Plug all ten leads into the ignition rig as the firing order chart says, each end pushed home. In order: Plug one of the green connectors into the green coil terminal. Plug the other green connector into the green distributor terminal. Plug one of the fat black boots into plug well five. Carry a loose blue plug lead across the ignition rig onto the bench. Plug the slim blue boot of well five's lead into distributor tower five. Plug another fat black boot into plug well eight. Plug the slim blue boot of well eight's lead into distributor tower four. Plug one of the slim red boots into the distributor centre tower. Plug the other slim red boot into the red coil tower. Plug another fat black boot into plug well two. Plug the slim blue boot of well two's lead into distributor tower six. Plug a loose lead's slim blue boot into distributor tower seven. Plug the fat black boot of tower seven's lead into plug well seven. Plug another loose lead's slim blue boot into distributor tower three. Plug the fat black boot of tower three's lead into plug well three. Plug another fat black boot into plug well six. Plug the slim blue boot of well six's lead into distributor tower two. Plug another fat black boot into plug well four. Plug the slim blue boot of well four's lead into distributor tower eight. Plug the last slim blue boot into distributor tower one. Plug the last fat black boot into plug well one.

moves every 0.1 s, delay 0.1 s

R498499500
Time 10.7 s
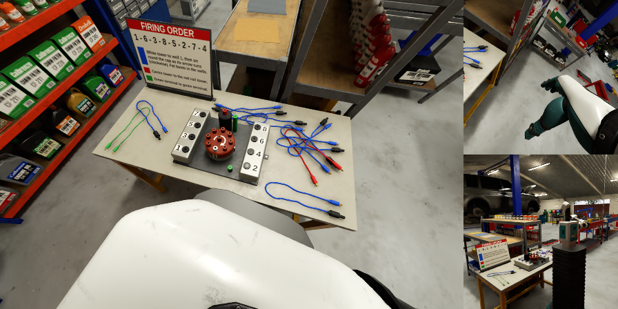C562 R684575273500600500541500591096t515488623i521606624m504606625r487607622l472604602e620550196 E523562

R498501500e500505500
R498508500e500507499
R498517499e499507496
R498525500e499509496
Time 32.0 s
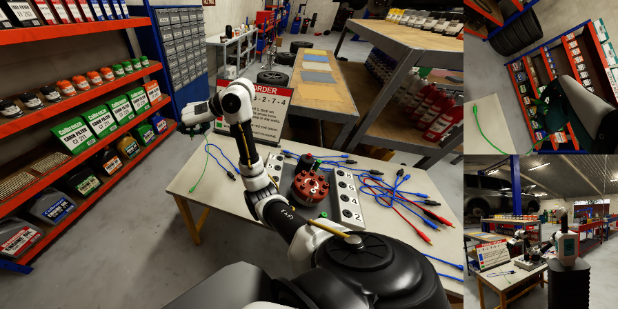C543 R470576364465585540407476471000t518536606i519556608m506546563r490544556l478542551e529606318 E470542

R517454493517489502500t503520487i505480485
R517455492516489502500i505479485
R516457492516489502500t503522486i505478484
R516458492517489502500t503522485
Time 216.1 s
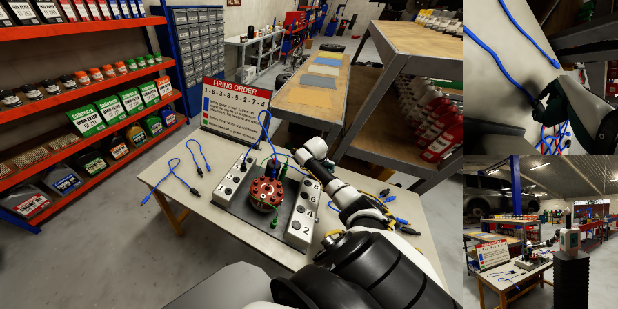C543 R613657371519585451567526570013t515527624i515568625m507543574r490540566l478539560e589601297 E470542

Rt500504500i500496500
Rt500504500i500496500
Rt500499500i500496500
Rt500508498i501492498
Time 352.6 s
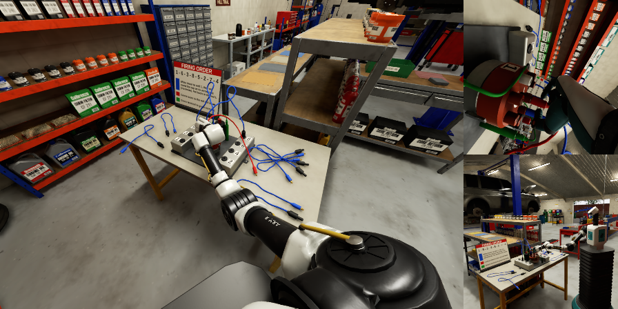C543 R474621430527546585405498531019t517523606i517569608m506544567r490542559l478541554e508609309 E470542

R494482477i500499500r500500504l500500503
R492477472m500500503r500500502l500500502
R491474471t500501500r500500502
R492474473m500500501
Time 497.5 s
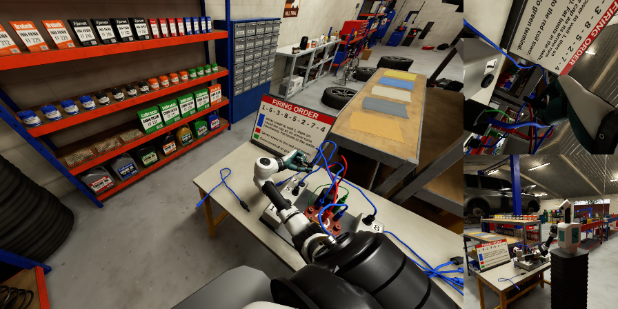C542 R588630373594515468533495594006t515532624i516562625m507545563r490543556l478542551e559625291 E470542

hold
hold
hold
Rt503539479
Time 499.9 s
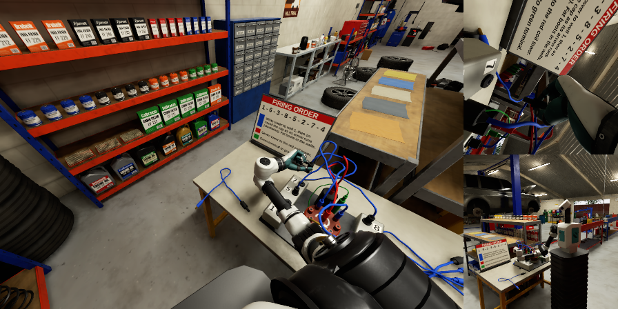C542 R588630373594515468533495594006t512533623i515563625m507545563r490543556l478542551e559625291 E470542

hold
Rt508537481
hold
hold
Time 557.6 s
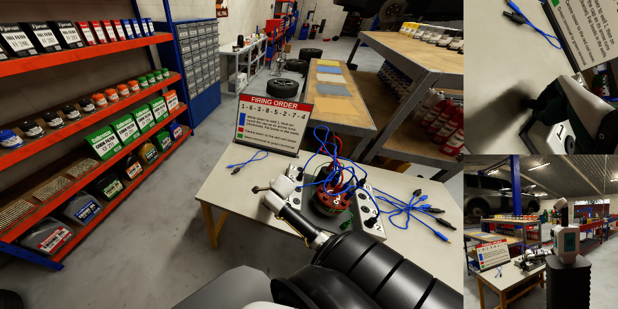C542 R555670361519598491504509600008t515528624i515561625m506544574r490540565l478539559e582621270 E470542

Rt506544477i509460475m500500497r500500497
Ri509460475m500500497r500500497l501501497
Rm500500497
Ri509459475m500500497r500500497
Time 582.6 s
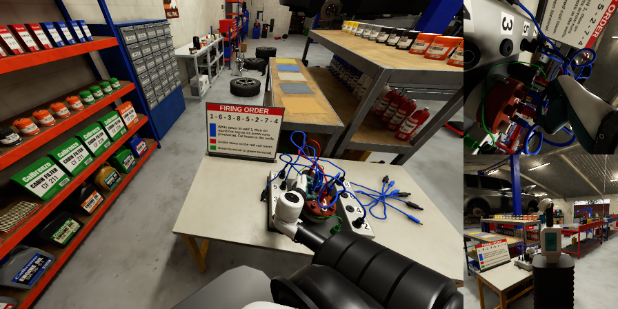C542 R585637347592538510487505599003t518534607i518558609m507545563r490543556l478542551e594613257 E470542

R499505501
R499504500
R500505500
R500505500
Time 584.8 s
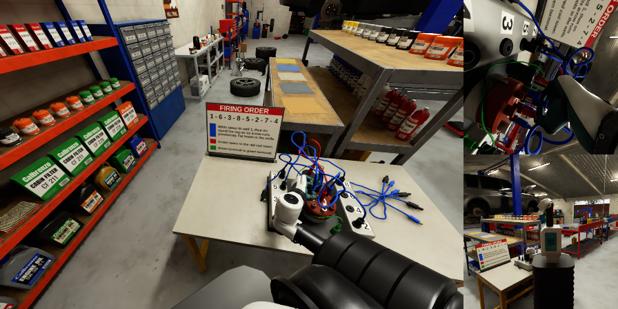C542 R585636347593535512487501599003t517534607i518558609m507545563r490543556l478542551e592614256 E470542

R499501500
R499503500
R499503501
R498503501
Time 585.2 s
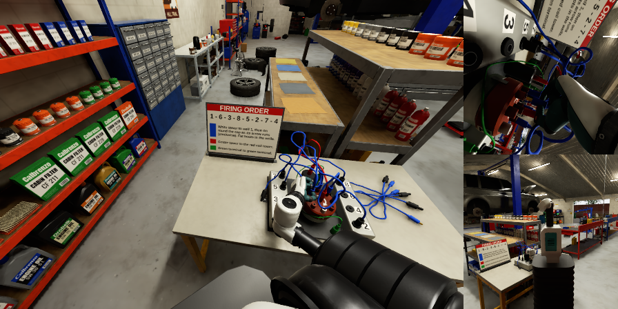C542 R585637347594533513487499599003t517534607i518558609m507545563r490543556l478542551e591615255 E470542

R498503500
R499501500
hold
hold
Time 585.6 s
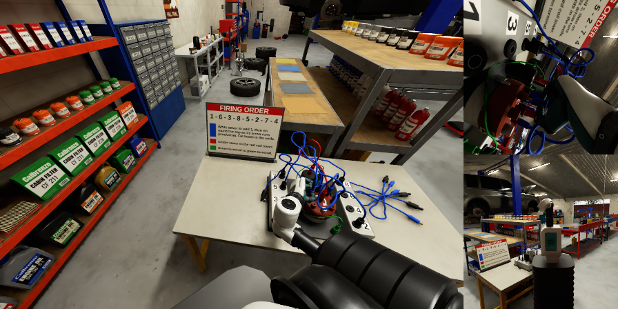C542 R585638347594533513487499599003t517534607i518558609m507545563r490543556l478542551e591616254 E470542

hold
R498496500
R498493500
R499491500
R499491501
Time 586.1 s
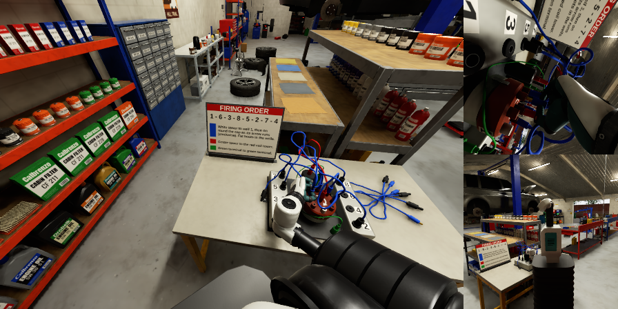C542 R585637347594533513487499599003t517534607i518558609m507545563r490543556l478542551e592615255 E470542

R499493501
hold
hold
hold
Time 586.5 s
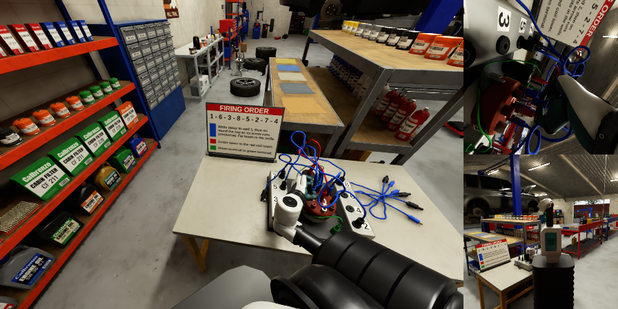C542 R585635347594533513487499599003t517534607i518558609m507545563r490543556l478542551e593614256 E470542

R499500500499500504500
R499502500498500508500
R499503500
R499505500
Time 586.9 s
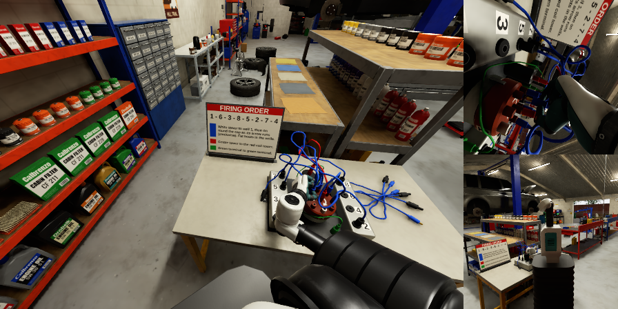C542 R585636347591540512487500599003t517534607i518558609m507545563r490543556l478542551e596610257 E470542

R498505500500500501500
R498504500
R499503501
R499503501
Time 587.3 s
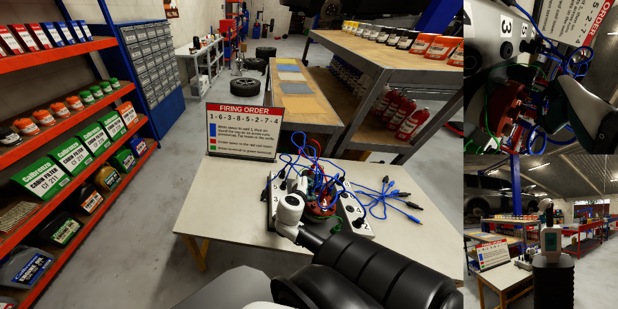C542 R585638347591540512487499599003t517534607i518558609m507545563r490543556l478542551e595612256 E470542

hold
hold
hold
R498501500499503504500
R498502500499505508500
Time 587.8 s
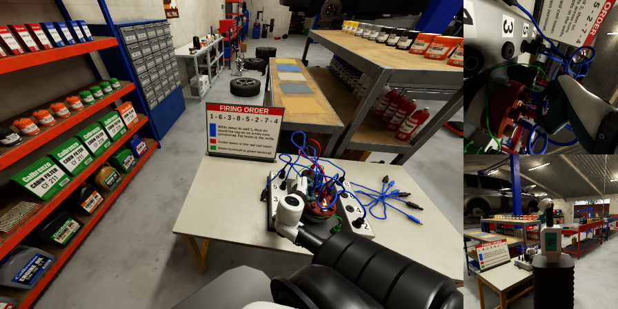C542 R585639347591541512487499599003t517534607i518559609m507545563r490543556l478542551e594612257 E470542

R498505499501507507500
R498509498503507503500
R498511498503508501500
R497512498502509501500
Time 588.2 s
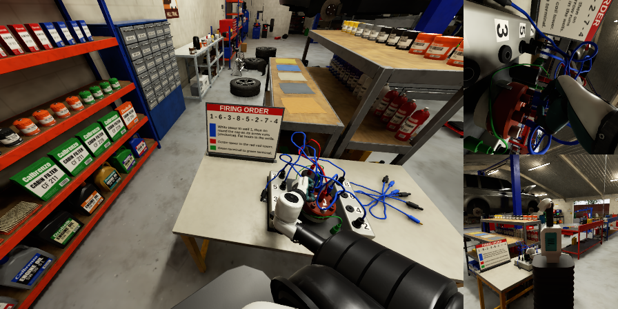C542 R585641346588547506496496600002t515534607i518559609m507545563r490543556l478542551e590616257 E470542

R498514498501510501500
R498513499500511500500
R498512499498512501500
R499510499498511501500
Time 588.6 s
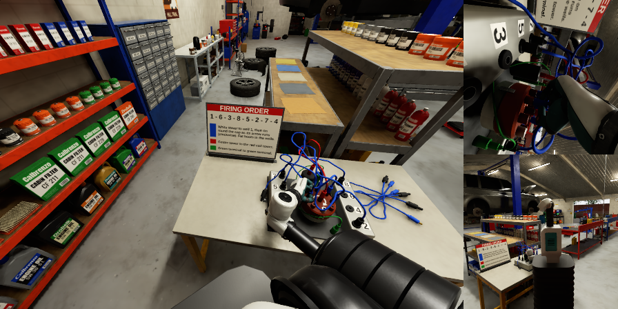C542 R585643347588547495510492599002t512535606i518559609m507545563r490543556l478542551e581623260 E470542

R499505499497507501500
R500501499496503500500
R500497500495501500500
R500493500495501500500
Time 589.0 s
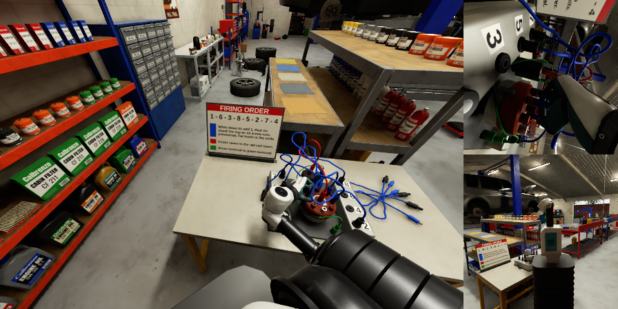C542 R585643346587547487517495598002t512534606i518559609m507545563r490543556l478542551e580623262 E470542

R500493501
hold
hold
hold
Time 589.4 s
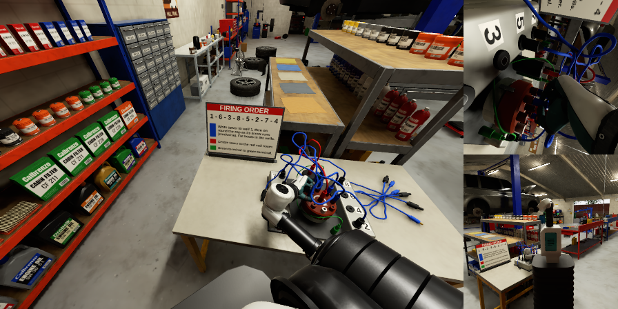C542 R585642346587547484518500598002t515534607i518559609m507544563r490543556l478542551e580623262 E470542

R498497500i506475481
R498499500t504518489i504482487m500500502r500499502l500499501
Rt503504497i501497495m500499507r500499504l501498505
Rt502493500i499508498m500500508r500497507l501497506
R499499501t502491501i499510498m500501508r500498508l501498506
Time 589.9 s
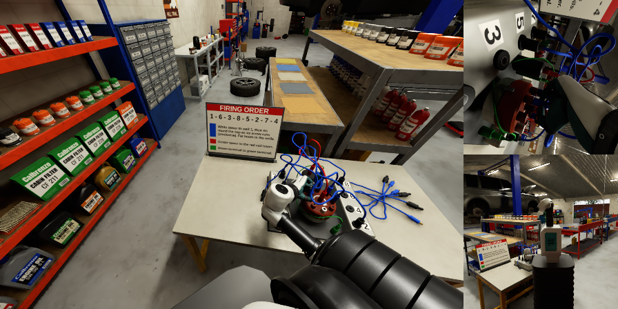C542 R585642346587547485518499598003t515534606i518560608m507543567r490542559l478540554e580623263 E470542

R498498501t502490502i499510500m499500508r500499505l500499504
R492494502t500495500i499505500m499500507r500500502l500500502
R484488503t500499499i500501500m499500506r500500501l500500502
R474480504m500501503r500500501
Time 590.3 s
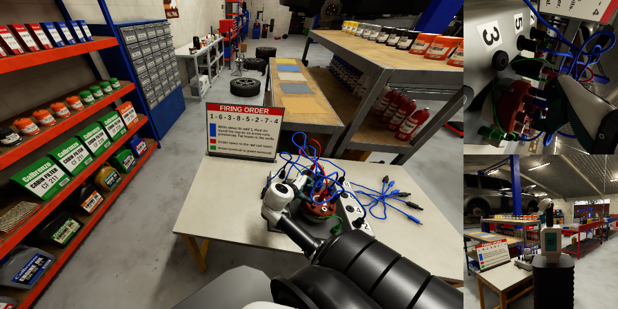C542 R583641346587547485518499598017t517524607i517570607m506543576r490540565l478539559e577625264 E470542

R468474505t500501500i500499501
R467471505m500500499
R469471505m500500498
R475476504i500499500
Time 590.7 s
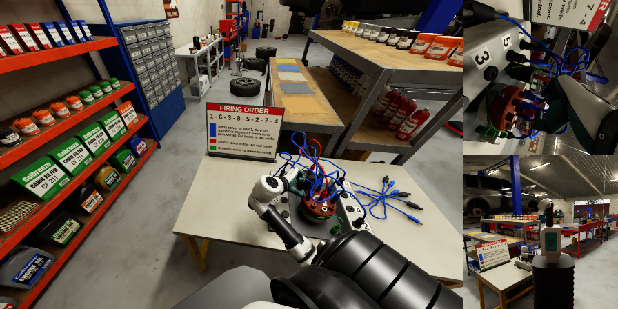C542 R572631348587547485518499598016t517525607i517569608m506544577r490540566l478539560e561631269 E470542

R482483502m500500498
R491490501m500500498
hold
hold
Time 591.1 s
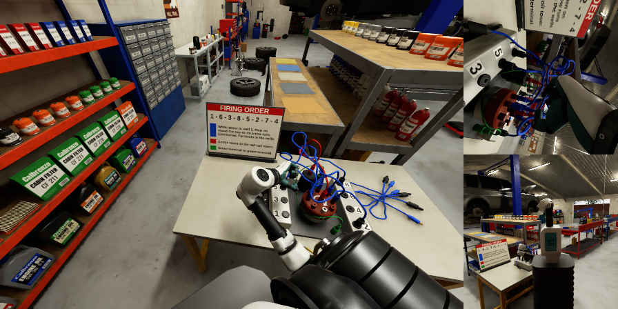C542 R566625350587547484518499598016t517525607i517569608m506544575r490540566l478539560e554633272 E470542

R499499499
hold
Rt500500501i500501502
Rt500494508i498508510
Rt500481516i497522516
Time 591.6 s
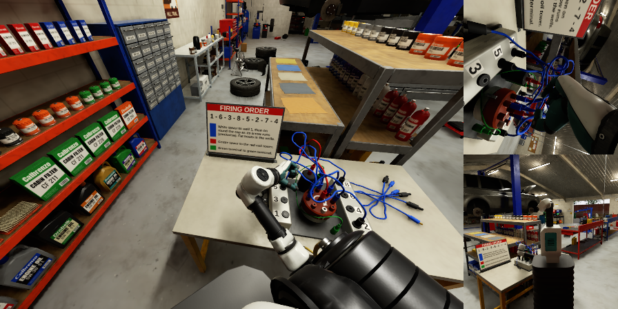C542 R566625350587547484518499598016t517525607i517569609m506544574r490540566l478539560e554633272 E470542

Rt499470515i498530513
Rt501471508i500524506
Rt499480501
Rt498491499i501506499
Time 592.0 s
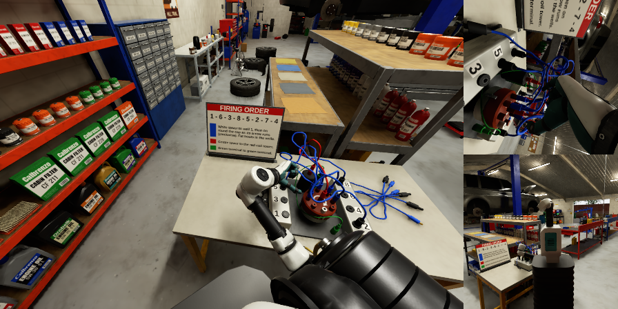C542 R566625349587547484518499598064t517494624i515602625m506544574r490540566l478539560e554633272 E470542

Rt498496499
hold
hold
hold
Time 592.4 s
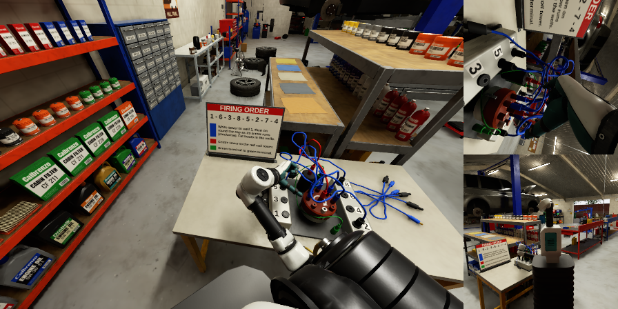C542 R566625350587547484518499598072t515488623i515605624m506544574r490540566l478539560e554633272 E470542

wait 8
R496492503499498503500t500514502i500493502
R493486506498496507500t500518502i500489502
R488484511498493511500t500516501i500489501
R484487515497491513500t500512500i500489500
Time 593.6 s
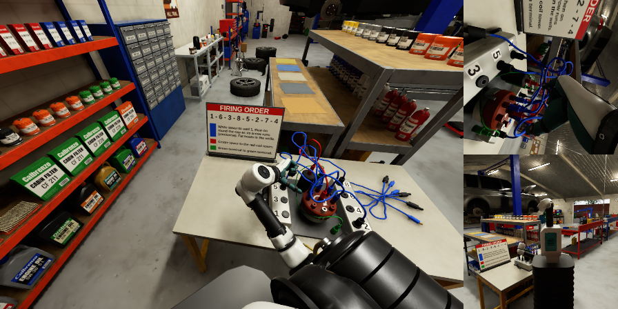C542 R564622351584552487514502599053t515501625i515596626m506544574r490540566l478539560e554632276 E470542

R478488518496489513500t500513500i500490500
R473489520496489513500t500515500i500489500
R467491522496488513500t500512500i500489500
R462493525495488513500t500503500i500490500
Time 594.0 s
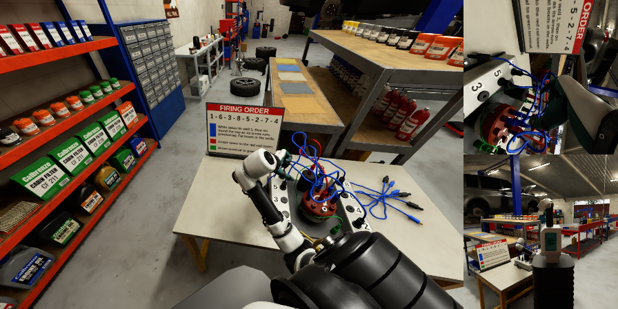C542 R555618360574567496498508600031t515517625i515583626m506544574r490540566l478539560e548630286 E470542

R458499526493490512500t500501500i500490500
R458506525491492512500t500501500i500494500
R460515524489493511500t500502499i500495499
R465522522487494510500t501515497i502485497m500500498r500501498l500500498
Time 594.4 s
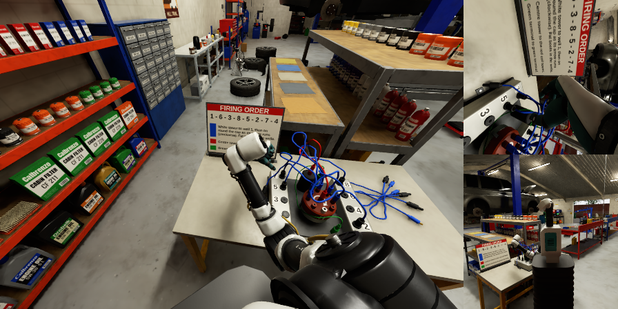C542 R539620371562578497483517597023t515520625i516573626m506544574r490540566l478539560e534626296 E470542

R474530519485495509500t500504499i500494499m501500500r500501500l500500499
R486536516485495508500t501511498i501489498m500500498r500500498l501500498
R501541513485495508500t499493501i498508501m500500501r500500501l501500501
R512544510486496508500
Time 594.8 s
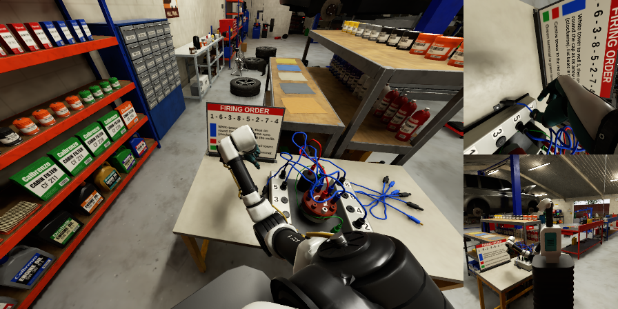C542 R529634378553583484473535590008t516530623i516562624m506544573r490540565l479539558e534623302 E470542

R520545505487498507500t499492502
R522545501490500506500
R517536498494500504500
R510525497
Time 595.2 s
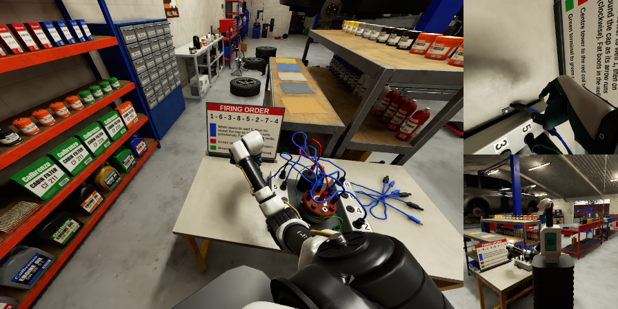C542 R536653380546584471467547582020t515522625i515571625m506544574r490541566l479539560e544622302 E470542

R504511497500500501500
R501503498
R500499499500500500500
hold
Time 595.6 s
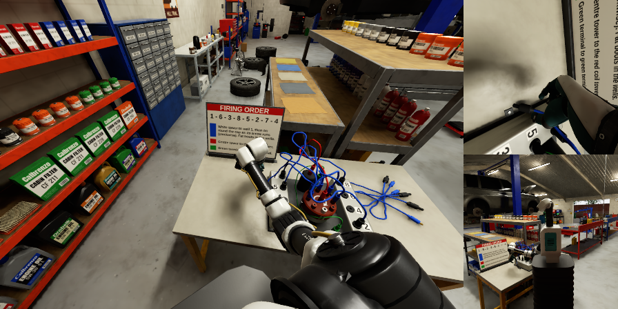C542 R538658379545584470466547581021t515522625i515571625m506544574r490541566l479539560e546622301 E470542

hold
R502504496501499499500
R505510493501498499500
R507514490501497499500
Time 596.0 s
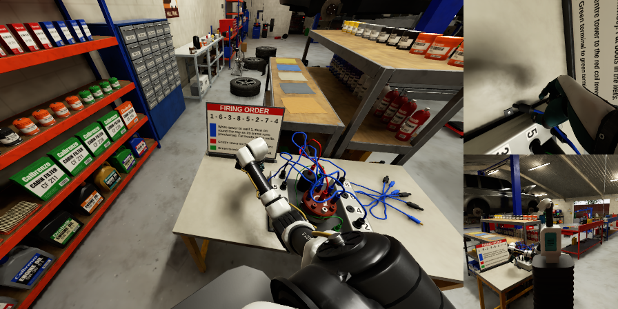C542 R539659379546584470466547581021t515522625i515571625m506544574r490541566l479539560e547623299 E470542

R509515490501497500500
R509517491501498500500
R508517492
R506514494
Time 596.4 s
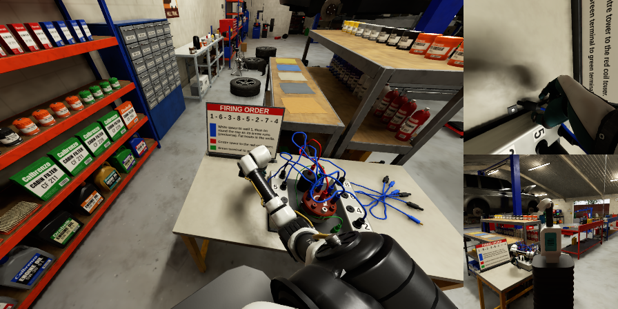C542 R542666376547584473463547581021t515522625i515571625m506544574r490541566l479539560e551625295 E470542

R504510496
R502505498
hold
hold
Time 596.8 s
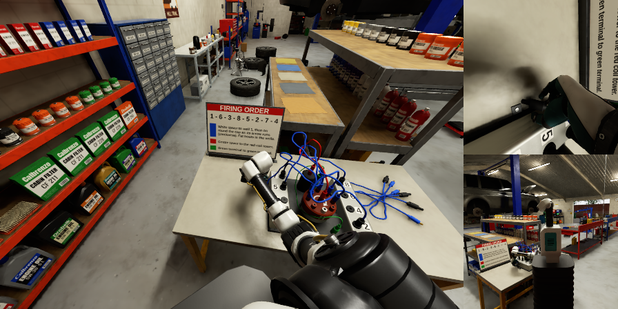C542 R544670375547584473464547581021t515522625i515571625m506544574r490541566l479539560e552626293 E470542

Rt500507500i500496501
hold
Rt500507500i500495500
Rt500506500i500493500
Rt500505500i500493500
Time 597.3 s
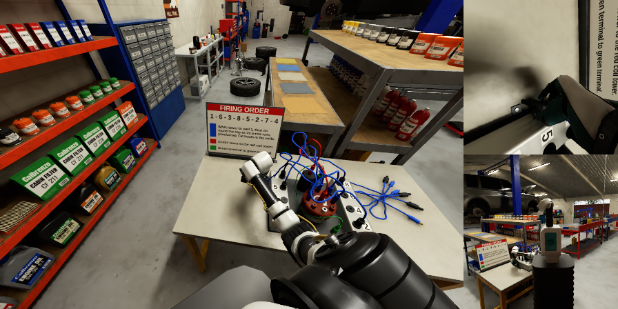C542 R544670375547584473464547581011t515529625i515567626m506544574r490541566l479539560e552626293 E470542

Rt500505500i500494500
Rt501509497i502490497
Rt503526489i505475489m500500497r500500498l500500498
Rt505540479i508462479r500500497
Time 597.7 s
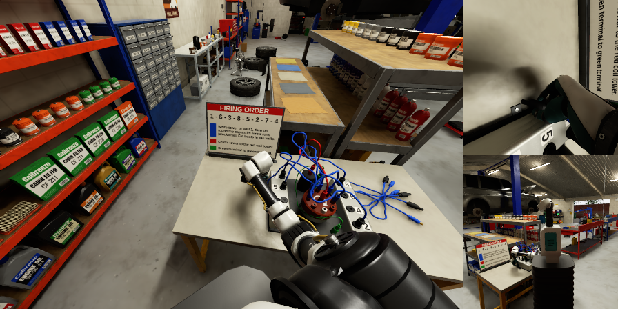C542 R544670375547584473464547581007t515531625i516563626m506544574r490541566l479539560e552626293 E470542

Rt506543476i507460476m500500497l501500497
Rt507543476i505459475m500500497r500500497
Rm500500497r500500497l501501497
Rm500500497
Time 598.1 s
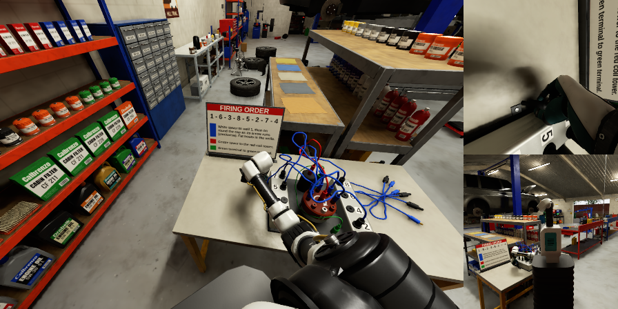C542 R544670375547584473464547581005t513534624i516563625m506544570r490541562l480539556e552626293 E470542

Ri508458475m500500497r500500497l500500498
Rt509541477m500500497l500500498
Rm500500497r500501497l500500498
hold
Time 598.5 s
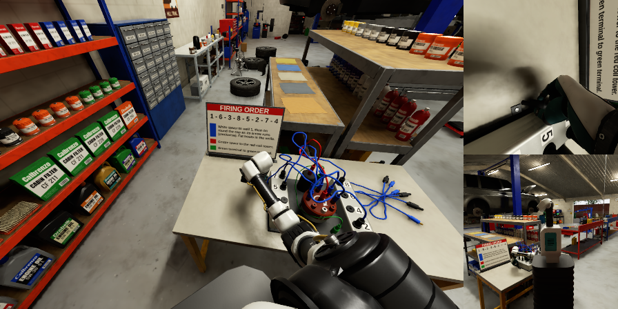C542 R544670375547584473464547581004t514534624i516563625m506544566r490540559l479540553e552626293 E470542

R500499499m500501497r499501498l500501498
hold
hold
Rr500501499l500501499
hold
